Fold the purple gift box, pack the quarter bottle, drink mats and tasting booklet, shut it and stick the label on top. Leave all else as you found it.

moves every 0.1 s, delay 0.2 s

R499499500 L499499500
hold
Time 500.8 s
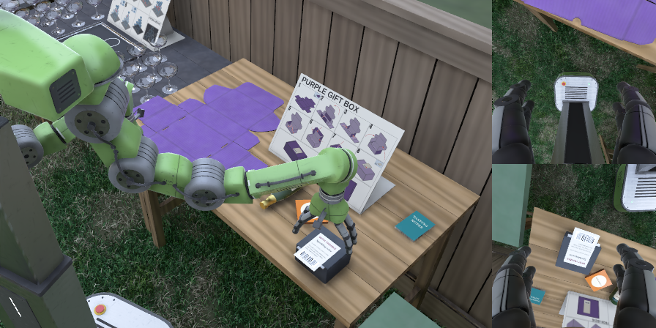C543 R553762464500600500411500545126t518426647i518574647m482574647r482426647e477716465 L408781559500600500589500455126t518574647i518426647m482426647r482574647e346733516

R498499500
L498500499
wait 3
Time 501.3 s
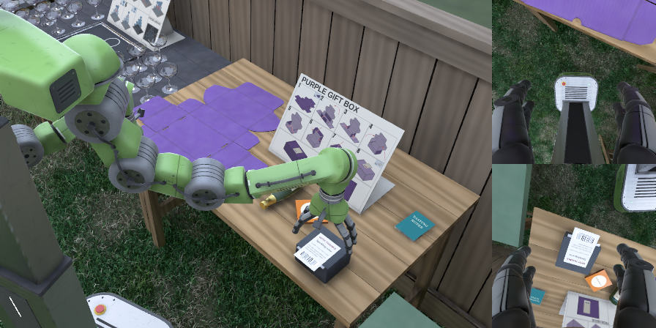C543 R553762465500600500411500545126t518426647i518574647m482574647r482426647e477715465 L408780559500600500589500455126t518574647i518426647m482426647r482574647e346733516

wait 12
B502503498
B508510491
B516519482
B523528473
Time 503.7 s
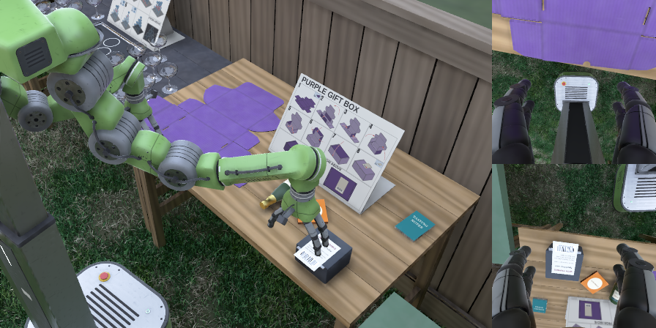C543 R534762466500600500422500563126t518426647i518574647m482574647r482426647e460715482 L413781589500600500578500437126t518574647i518426647m482426647r482574647e343733560

B529534467
L499499498 B522527474
B514518483
B507508492
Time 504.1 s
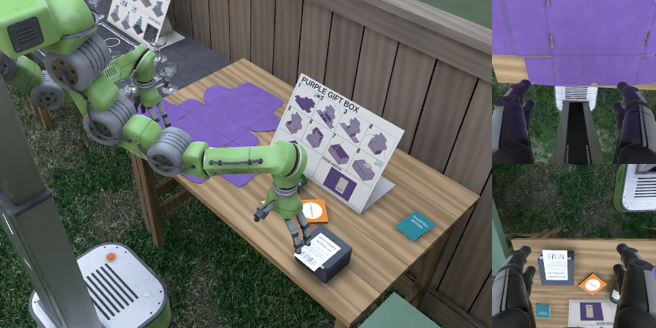C543 R524762469500600500430500572126t518426647i518574647m482574647r482426647e453715493 L418781605500600500570500428126t518574647i518426647m482426647r482574647e346733584

hold
hold
hold
hold
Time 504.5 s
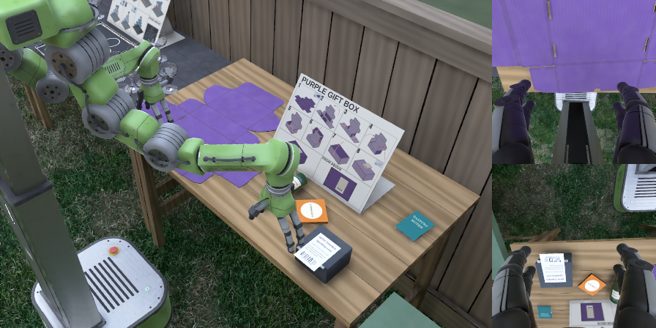C543 R521762469500600500433500574126t518426647i518574647m482574647r482426647e451716496 L420781609500600500567500426126t518574647i518426647m482426647r482574647e347733591

hold
hold
hold
hold
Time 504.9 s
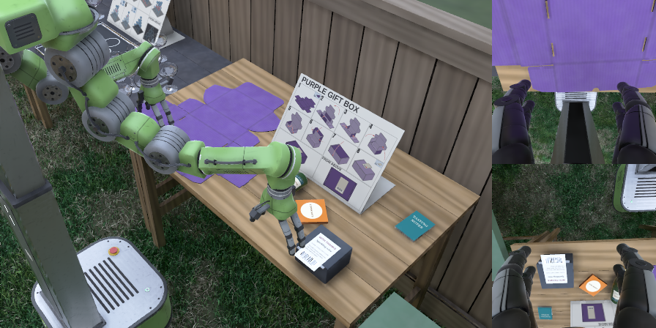C543 R521762469500600500433500574126t518426647i518574647m482574647r482426647e451716496 L421781608500600500567500426126t518574647i518426647m482426647r482574647e347733590

hold
R498499490494496500500t500502500i500499500m500499500r500501500 L501498513507503499500t500498500i500502500m500502500r500498500
R498498482487491500500t500507500i500493500m500493500r500507500 L503497529513505497500t500493500i500507500m500507500r500493500
R500498480484489499500t500512500i500488500m500488500r500512500 L505495536515506497500t500488500i500512500m500512500r500488500
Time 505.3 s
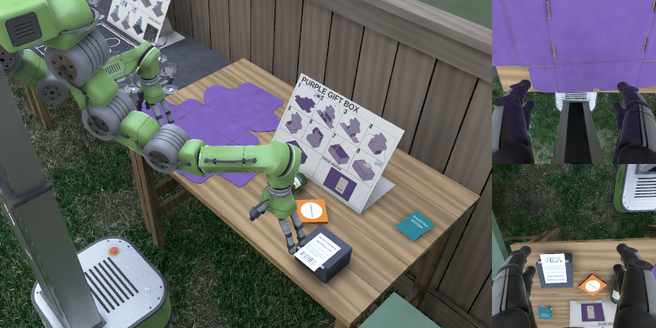C543 R521762469500600500433500574126t518426647i518574647m482574647r482426647e451715496 L420781608500600500567500426126t518574647i518426647m482426647r482574647e347733591

R503497481484489499500t500511500i500489500m500489500r500511500 L506494537516506498500t500489500i500511500m500511500r500489500
R504496482485489500500t500509499i500490499m500490499r500510499 L507493536516507498500t500491500i500511500m500511500r500489500
R505495483485489501500t500506500i500489500m500489500r500511500 L506491535516507498500t500494500i500511500m500511500r500489500
R506494484484489501500t500505500i500489500m500489500r500511500 L506489534516507499500t500495500i500511500m500511500r500489500
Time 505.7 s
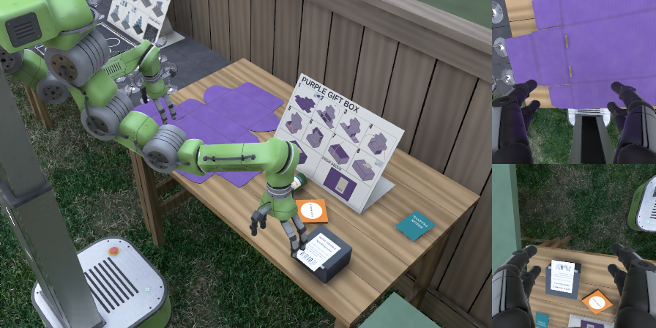C543 R522762460502598480423514562109t518437647i518563647m482563647r482437647e450717498 L423779623503598520561514422109t518563647i518437647m482437647r482563647e347733591

R507491484484489500500t500505500i500488500m500488500r500512500 L507487534516507500500t500495500i500511500m500511500r500489500
R507489486485489500500t500506500i500489497m500489497r500511497 L507486533516507500500t500494499i500511497m500511497r500489497
R508488488485489501500t500508500i500489493m500489493r500511493 L506485532517507500500t500492500i500511493m500511493r500489493
R508487488484489501500t500508500i500488487m500488487r500512487 L505483531517507500500t500492500i500512488m500512488r500488488
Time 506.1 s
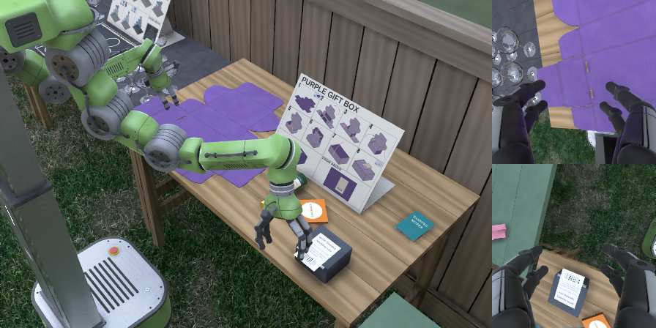C543 R526759452506591459414526544090t518445647i518550647m482550647r482450647e449718500 L426774638507591541553531421090t518555647i518450647m482450647r482550647e349733592

R509486489484489501500t500509497i500488486m500488486r500512486 L505482530516507501500t500491497i500512486m500512486r500488486
R510485491485489501500t500509493i500489490m500489490r500511490 L506481529516506502500t500491494i500511490m500511490r500489490
R510484493485489501500t500509491i500489496m500489496r500511496 L506480527516506502500t500491491i500511495m500511495r500489495
R511483494485489502500t500510488i500490499m500490499r500510499 L506478525516507502500t500490488i500510499m500510499r500490499
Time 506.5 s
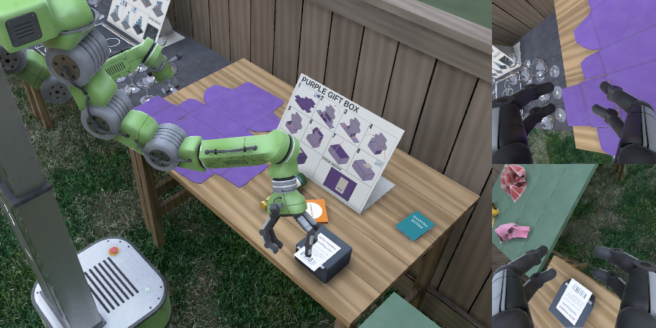C543 R530754447513580441408532522064t518455646i518534635m482534635r482466635e449720502 L429767652511579560544550426064t518545646i518466636m482466636r482534636e350733592

R511482496484489502500t500511490i500488500m500488500r500512500 L506477524516507503500t500489490i500512500m500512500r500488500
R512480497484489501500t500509494i500495500m500495500r500505500 L506477523516507503500t500491493i500507500m500507500r500493500
R512480499485489502500t500508497i500495500m500495500r500505500 L506477522515507503500t500493497i500505500m500505500r500495500
R513479501485489502500t500507499i500496500m500496500r500504500 L505476520515507504500t500493499i500504500m500504500r500496500
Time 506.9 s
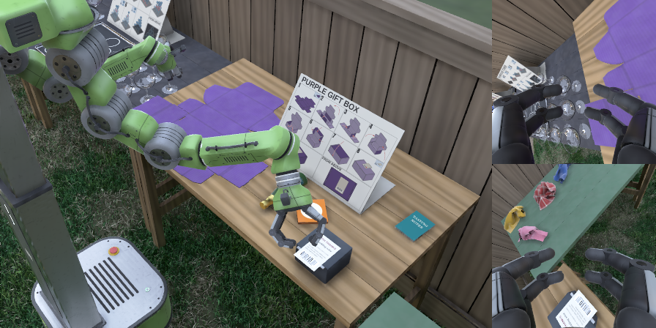C543 R536747444522566428405531500038t518468633i518522631m482522631r482478631e448721505 L432758664514564576535568436038t518532634i518478631m482478631r482522631e351733593

R513480502485489502500t500510500 L506476518516506504500t500490500
R513480504484489502500t500502500i500497499m500497499r500503499 L507475517516506505500t500498500i500503499m500503499r500497499
R513479506484489502500t500506497i500489495m500489495r500511495 L507474515515506505500t500494497i500511495m500511495r500489495
R513479508485489502500t500503500i500499500m500499500r500501500 L507475513515506505500t500497500i500501500m500501500r500499500
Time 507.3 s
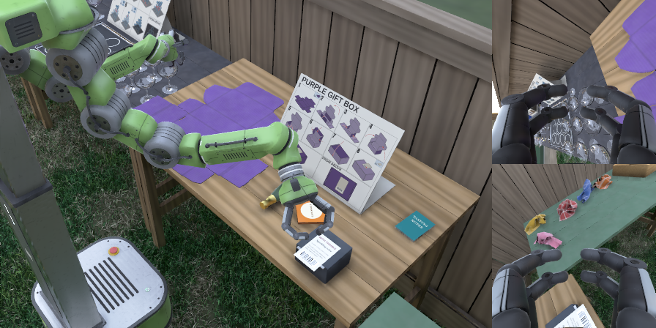C543 R542738444533549420406526478022t518478631i518516631m482516631r482484631e447722507 L435747673519547586524583450022t518522631i518484631m482484631r482516631e352733594

R513479510485489502500t500505500 L507476512515507506500t500495501i500498501m500498501r500502501
R513478512484490503500t500504499i500498499m500498499r500502499 L507476511515507506500t500496499i500501499m500501499r500499499
R513478513484490503500t500502500i500503501m500503501r500497501 L507475509515506506500t500498500i500497501m500497501r500503501
R513479515485489502500 L508476507515506506500
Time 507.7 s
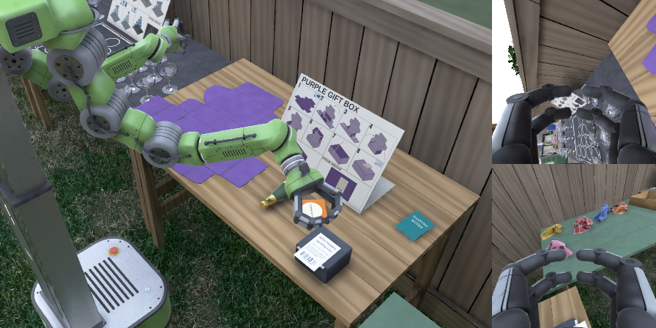C543 R549729447545532417411515458013t518483630i518512630m482512630r482488630e446724509 L439736680524529593512594468013t518517630i518488630m482488630r482512630e353733595

R513480517485489502500 L509476506514506507500
R513480519484490503500 L509477505514506507500
R512480520484490503500 L509477504515506507500
R512481522484490503500 L509479503514505507500
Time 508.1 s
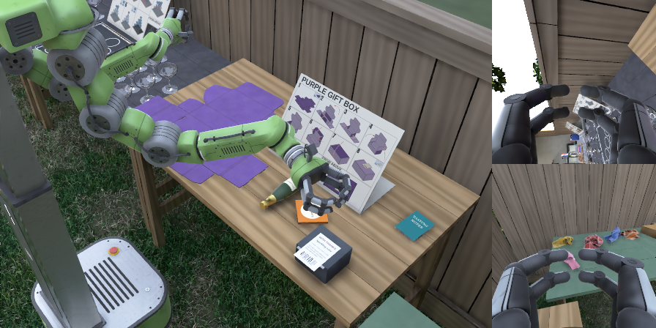C543 R556720454557515419418501443013t518485630i518514630m482514630r482486630e445725511 L444726683530512595500599488013t518515630i518486630m482486630r482514630e354733595

R512481523484490502500 L510479501514505508500
R511483525484489502500 L510480500514506508500
R510484527485489503500 L510481499514506508500
R509484528485490503500 L510481498514505508500
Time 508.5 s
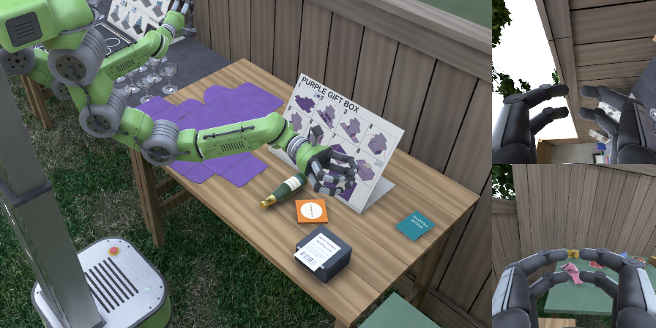C543 R562711463567499426427482434014t518485630i518515630m482515630r482485630e444725513 L448716685537496593488599509014t518515630i518485631m482485631r482515631e355733596

R509485530484490502500 L511483497514505508500
R509487531484490502500 L511485496513505509500
R508489532484490503500 L511485495513506509500
R507489533484490503500 L511486494513506509500
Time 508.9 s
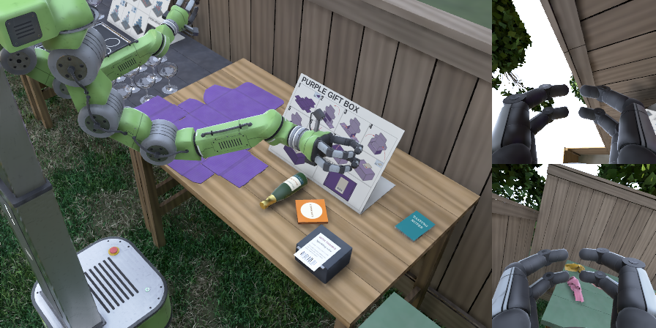C543 R567705476578487439439463430014t518485630i518515630m482515630r482485630e442727515 L454708684545483588477593530014t518515630i518485631m482485631r482515631e356732597

R506491534484490502500 L511488494513505509500
R505492534484490502500 L512490494513505510500
R504494533485491503500 L511492494513505509500
R501495521490494502500 L506495496508503505500
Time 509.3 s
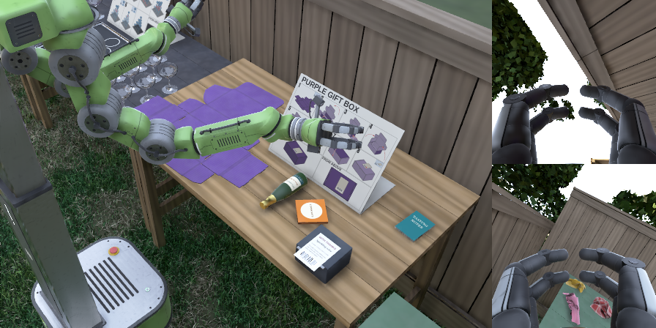C543 R571700491586477455450445433014t518485630i518515630m482515630r482485630e441727516 L460702681555474580467581549014t518515630i518485631m482485631r482515631e357732598

L501498498
hold
R498499499 L498499499500500500500
hold
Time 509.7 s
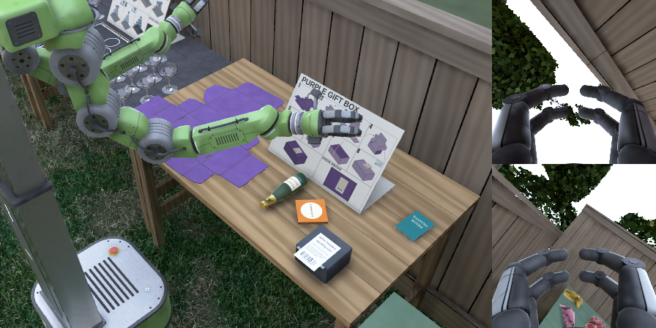C543 R573699500590474466458434438014t518485630i518515630m482515630r482485630e440728517 L464700679561470574463571559014t518515630i518485631m482485631r482515631e358732599

hold
hold
hold
R498498500 L497499501
R497497500 L496498501
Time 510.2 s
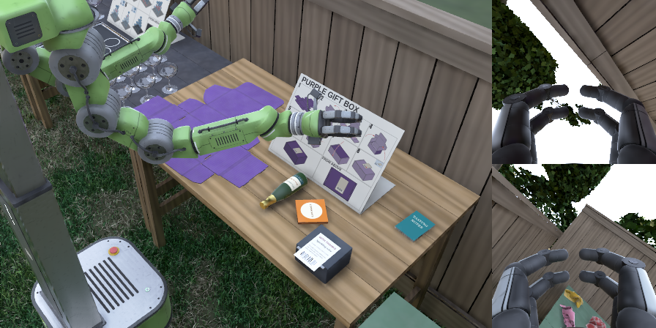C543 R573699500590474466458434438014t518485630i518515630m482515630r482485630e439728517 L464700679561471574463571559014t518515630i518485631m482485631r482515631e358732599

hold
hold
hold
R504495528489489501500 L517498479509511507500
R509493555477478502500 L534497458518521514500
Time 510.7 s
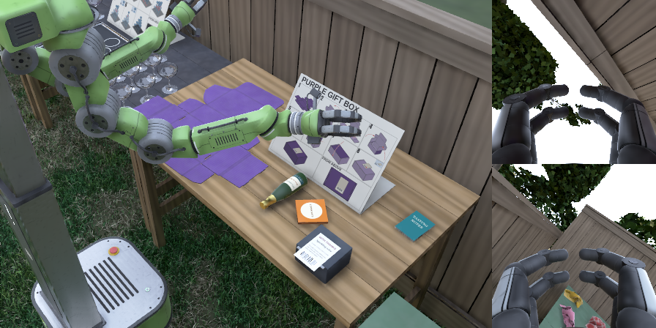C543 R572698500590474466458434438014t518485630i518515630m482515630r482485630e439728517 L463699679561470574463571559014t518515630i518485631m482485631r482515631e357732599

R506498567472474502500 L537501447522525517500
R501503568472473503500 L533507443523526518500
R494511568471473503500 L527514441523526518500e500499501
R488516565471473503500 L520519440523526517500e501498501
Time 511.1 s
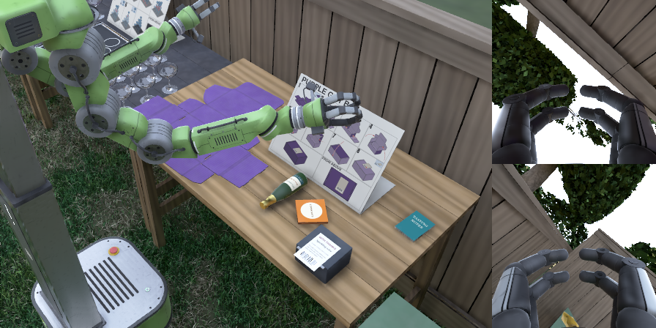C543 R575697520595470496473418449014t518485630i518515630m482515630r482485630e439728517 L476699665580469551469551580014t518515630i518485631m482485631r482515631e357732599

R481523561471472503500 L513526440523527517500
R475528557471472503500 L507531442522527518500
R469535553471473503500 L499537450520524518500
R465538550471474501500 L493540466517519519500
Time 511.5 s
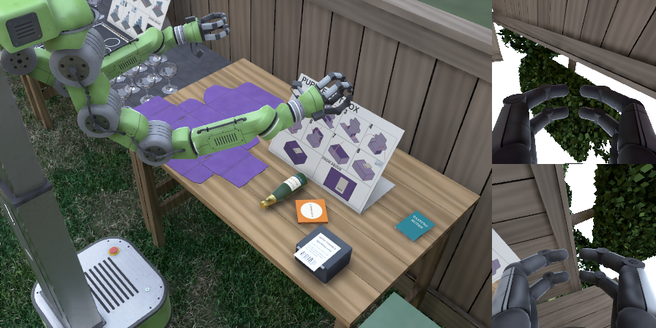C543 R571705548589483542490402480014t518485630i518515631m482515630r482485630e439729517 L486708638598483510493516598014t518515630i518485631m482485631r482515631e357732598

R462539550470477498500 L488543503507505521500
R459540552468480495500 L486544540497490523500
R458541550467482494500 L481543556492481524500
R458543546467482493500e490498511 L476543557491478524500e500495503
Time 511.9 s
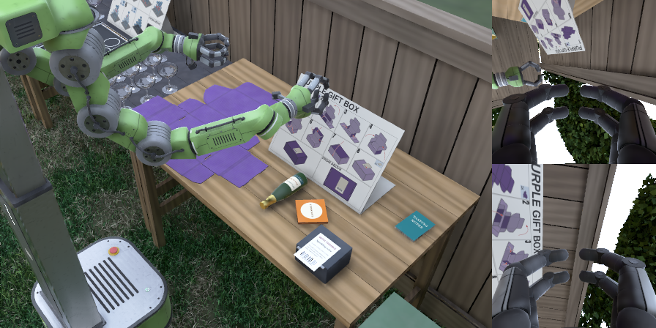C543 R556722571568508572491402520014t518485630i518515631m482515630r482485630e437730518 L485726625598512486515497599014t518515630i518485631m482485631r482515631e356731599

R458545541467481493500 L470543555492478524500
R459545536467481493500 L466541552492478524500
R462545527467482493500 L458541547492478524500
R465542519467482493500 L452538543492477524500
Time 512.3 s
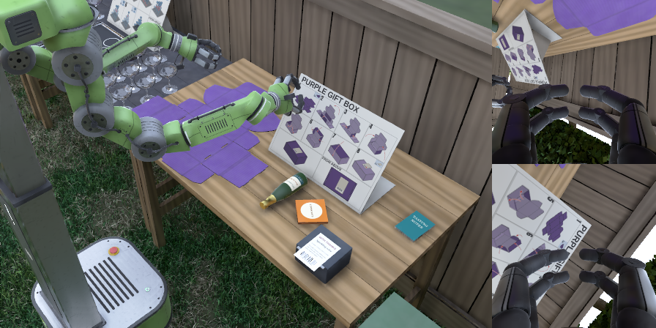C543 R538741591551538577470424558014t518485630i518515631m482515630r482485630e432731523 L475745650589544510485510598014t518515630i518485631m482485631r482515631e355728601

R468539513467482493500 L446535538492477524500
R470536510466482493500 L442532535492477525500
R473533506466482493500 L438530531492477525500
R477529503469483493500 L439525527492479523500
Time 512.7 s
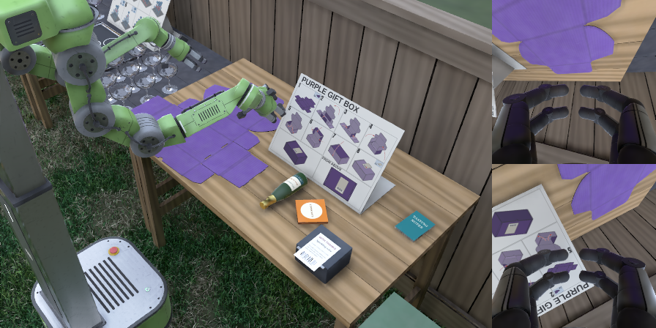C543 R522761599539568562445463575014t518485630i518515631m482515630r482485630e429731527 L455763668563573527451511586014t518515630i518485631m482485631r482515631e355726604

R486517501481490496500 L461515516495486515500
R494505500493497499500 L485504505
hold
L500499498500500501500
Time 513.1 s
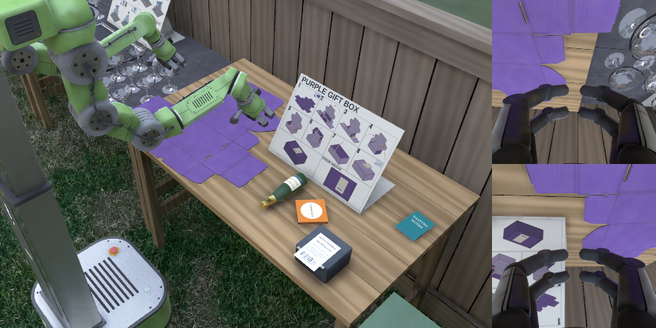C543 R513774600535585539427499568014t518485630i518515631m482515630r482485630e428730533 L431774679531590530427502569014t518515630i518485631m482485631r482515631e356723607

R500499499
hold
hold
hold
